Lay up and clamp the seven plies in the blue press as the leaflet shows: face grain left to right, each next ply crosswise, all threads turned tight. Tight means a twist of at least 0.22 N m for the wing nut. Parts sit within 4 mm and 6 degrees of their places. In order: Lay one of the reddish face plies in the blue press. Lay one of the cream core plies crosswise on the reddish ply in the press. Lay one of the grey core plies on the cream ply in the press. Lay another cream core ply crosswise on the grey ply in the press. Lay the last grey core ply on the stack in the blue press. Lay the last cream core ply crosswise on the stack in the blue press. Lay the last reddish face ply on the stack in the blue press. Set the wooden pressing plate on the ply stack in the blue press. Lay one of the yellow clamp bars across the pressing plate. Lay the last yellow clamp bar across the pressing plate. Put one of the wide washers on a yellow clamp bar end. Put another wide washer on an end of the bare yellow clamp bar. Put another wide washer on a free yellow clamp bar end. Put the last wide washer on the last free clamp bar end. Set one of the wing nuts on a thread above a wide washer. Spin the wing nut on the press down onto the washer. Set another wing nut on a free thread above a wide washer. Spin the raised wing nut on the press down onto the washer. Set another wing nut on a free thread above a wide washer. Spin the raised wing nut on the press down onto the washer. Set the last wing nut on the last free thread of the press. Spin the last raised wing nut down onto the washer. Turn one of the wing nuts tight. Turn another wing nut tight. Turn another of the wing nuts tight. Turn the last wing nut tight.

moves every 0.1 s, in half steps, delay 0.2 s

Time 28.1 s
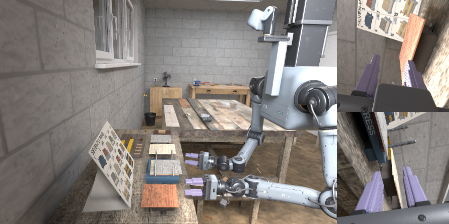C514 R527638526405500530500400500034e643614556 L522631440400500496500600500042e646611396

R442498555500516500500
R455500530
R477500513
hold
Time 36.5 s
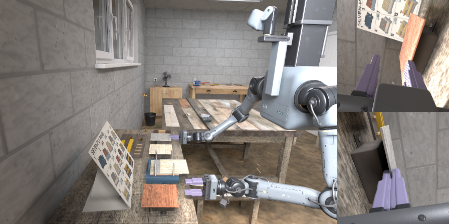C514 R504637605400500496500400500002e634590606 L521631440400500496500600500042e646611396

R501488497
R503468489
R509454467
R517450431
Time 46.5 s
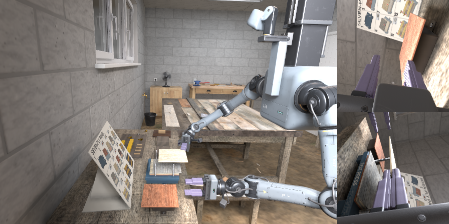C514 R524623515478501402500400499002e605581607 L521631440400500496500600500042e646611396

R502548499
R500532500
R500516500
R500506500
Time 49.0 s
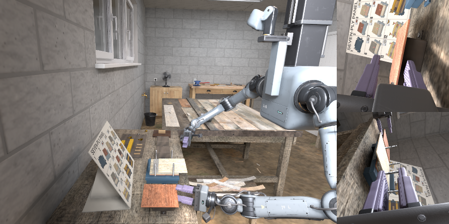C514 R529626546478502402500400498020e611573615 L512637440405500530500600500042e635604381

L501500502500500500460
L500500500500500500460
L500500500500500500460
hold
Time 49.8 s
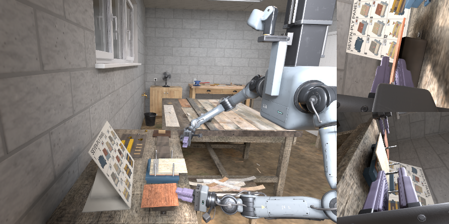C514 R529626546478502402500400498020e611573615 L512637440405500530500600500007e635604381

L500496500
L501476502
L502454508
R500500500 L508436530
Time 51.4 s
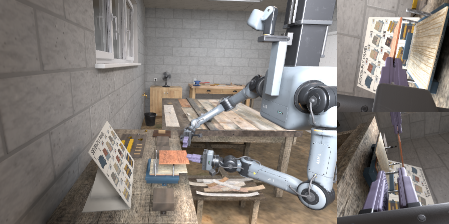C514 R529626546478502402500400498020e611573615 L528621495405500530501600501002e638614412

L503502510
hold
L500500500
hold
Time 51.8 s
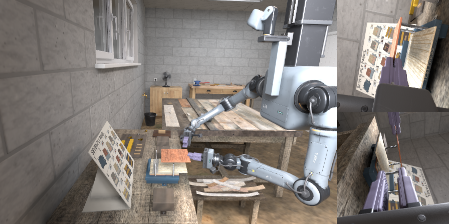C514 R529626546478502402500400498020e611573615 L530622500405501530501600501002e639615418

hold
hold
hold
L499500498
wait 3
L502514499498500501500
L502532499
L502548499499500503500
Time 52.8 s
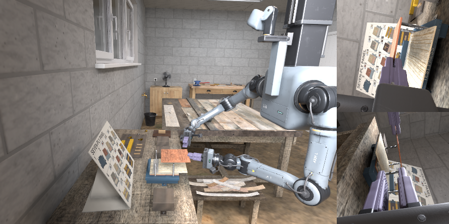C514 R529626546478502402500400498020e611573615 L529622500405501530501600501002e639615418

L499558498
L499550498
L497536499
L486520499
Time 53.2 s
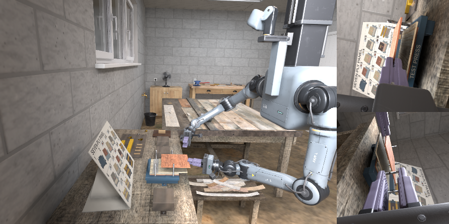C514 R529626546478502402500400498020e611573615 L530632500405499530499600500002e639615419

L471508498
L462502498
L462502498
L465502499
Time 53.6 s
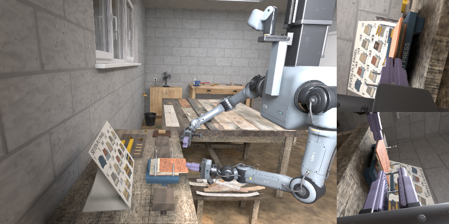C514 R529626546478502402500400498020e611573615 L527637499405499530499600500002e636615421

L471502498
L483502498
L495504498
hold
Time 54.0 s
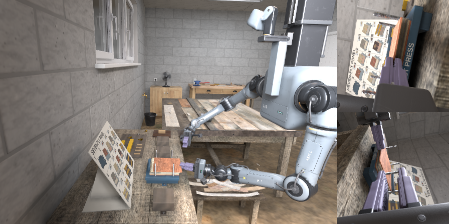C514 R529626546478502402500400498020e611573615 L519637499405499530499600500002e631615423

hold
L500500500500500500500
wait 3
L500500500500500500518
hold
hold
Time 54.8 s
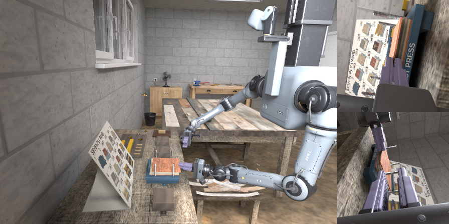C514 R529626546478502402500400498020e611573615 L518637499405499530499600500002e631615423

hold
hold
hold
hold
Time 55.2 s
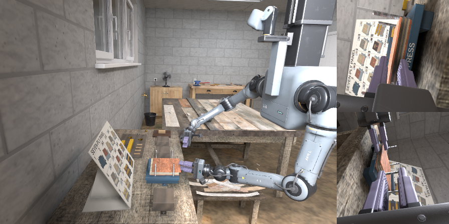C514 R529626546478502402500400498020e611573615 L518637499405499530499600500020e631614423

L513500499499500498500
L527500499
L522494499
L502482499
L486484499
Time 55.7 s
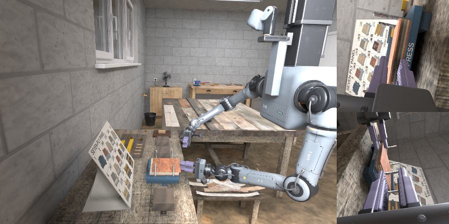C514 R529626546478502402500400498020e611573615 L521637499405500530500600499020e633615422

L479492500
L484500500
hold
L497500499
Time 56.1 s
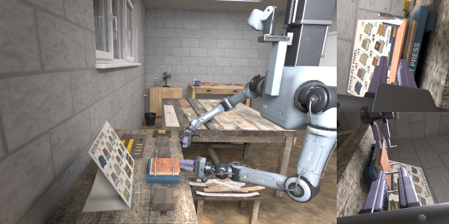C514 R529626546478502402500400498020e611573615 L519634499405500530499600499020e632615422

hold
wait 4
L501500502
hold
hold
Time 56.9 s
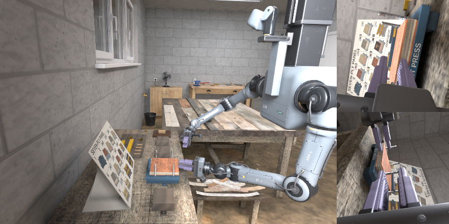C514 R529626546478502402500400498020e611573615 L518634499405500530499600499020e631615422

hold
R527502512510490513522 L521500500
R559504529523478529500 L544500496
R592506550534466545500 L563492474502494499500
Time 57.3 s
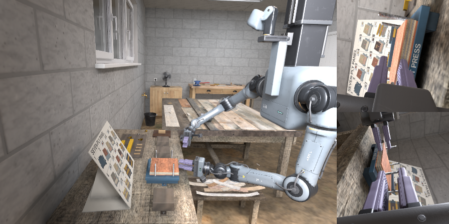C514 R529626546479503402501400497020e611573615 L519634499405500530499600499020e631615422

R613508563540454556500 L570482445502490499500
R621510574542448559500 L572476416500486500500
R620512580541448562500 L573470400500484500500
R618514585540446560500 L571468394500482500500
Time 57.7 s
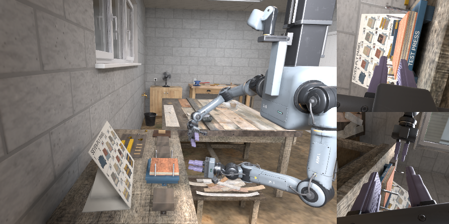C514 R550628558502525403540411477042e611556623 L533632491403500525500600500020e641615416

R617514591539446558500 L572468391500482500500
R610514594541446557500 L569466390500482500500
R605514597542448555500 L567466390501482502500
R599510600543450552500 L566466388501480502500
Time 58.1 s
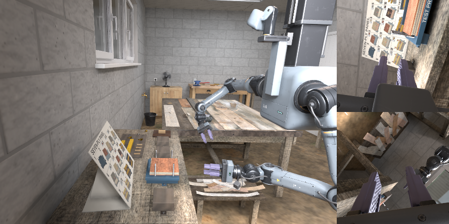C514 R575631577517557420582446479042e620540629 L548625467401501513501600500020e658610401

R597508604543454549500 L562468394500480500500
R595508605545456544500 L549474415500486500500e536458450
R594506603545458536500e597428478 L533482440501490502500e521470463
R594504599544462530500e591432470 L515490469501494502500
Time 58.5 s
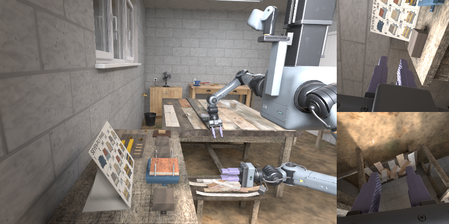C514 R597633599513585450599486502042e641524631 L563618445400502500502600500020e672601387

R597504597541466525500e581434464
R602504592539470517500e570440461 L500500500
R599504582535472513500e557452463
R581504563526478506500e537464472
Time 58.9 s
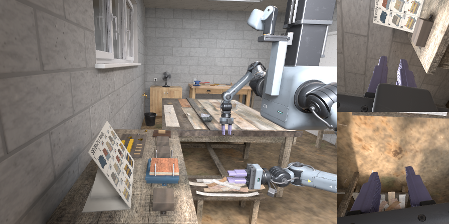C514 R618634621503598482596502528042e661509625 L566616439400501497501600501020e675596381

R560504542517484502500e523480483
R531504522509492500500
R508502507
hold
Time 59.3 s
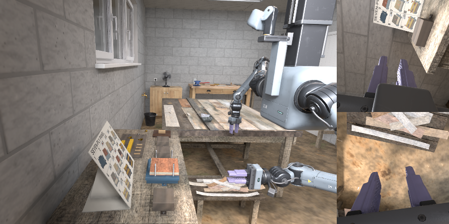C514 R634635633500600500591500542042e670501618 L566616439400501496501600501020e675596381

hold
hold
B498497504
B496491512
B493485522
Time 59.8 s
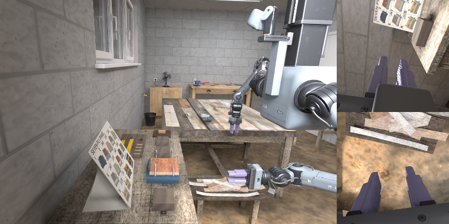C514 R635635633500600500591500542042e670501618 L566616439400501496501600501020e675596381

B491479530
B488473538
B486467546
B484462553
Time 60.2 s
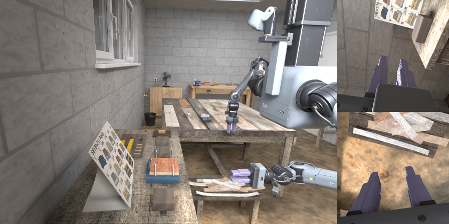C514 R628635638500600500588500548042e664501626 L571616440400501491501600501020e683596389

B483457559
B482453564
B480450569
B479447574
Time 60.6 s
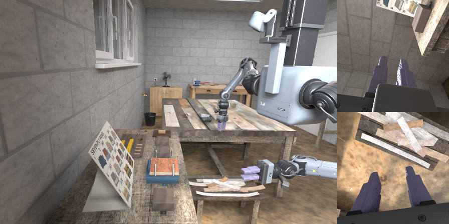C514 R610635650500600500579500561042e648501643 L585616445403501475501600501020e703596413

B478444578
B478442579
B478441580
B478441581
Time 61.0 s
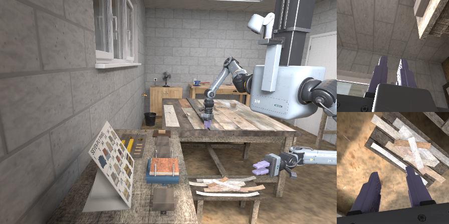C514 R581635661500600500564500577042e619501663 L603616456411501454501600501020e725596451

B478442581
B478443579
B479445576
B480447573
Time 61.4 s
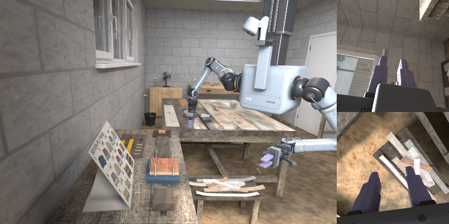C514 R547635666500600500543500590042e584501677 L619616472425501434501600501020e739596497

B481451569
B482455563
B483459557
B484463551
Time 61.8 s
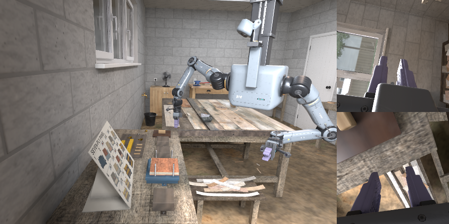C514 R516635663500600501522499598042e549501681 L629616490442501419500600502020e741596541

B486469544
B489474536
B492480528
B493489519
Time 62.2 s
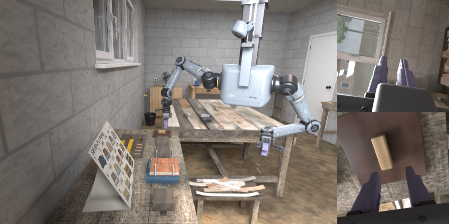C514 R495635656500600501506499600042e525501680 L634616504456501410500600502020e736596572

B495497510
hold
hold
hold
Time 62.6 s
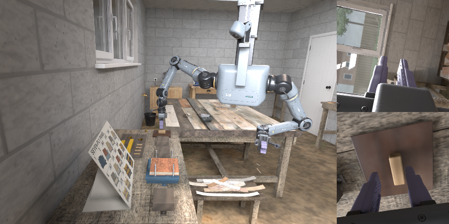C514 R488635653500600500499500600042e516501678 L636616509462501408500600501020e734596584

hold
hold
hold
hold
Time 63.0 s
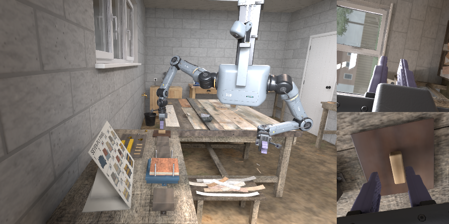C514 R488635652500600500499500600042e517501678 L636616509462501408500600501020e734596584

hold
R501516506
R502534512500502500500
R504538511
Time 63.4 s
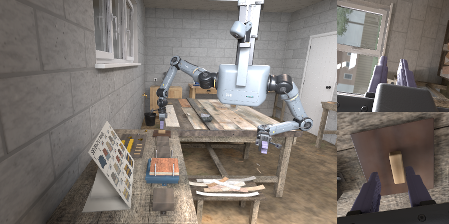C514 R488635652500600500499500600042e517501678 L637616509462501408500600501020e734596584

R501534506
R501530502
R500524500
R500512500
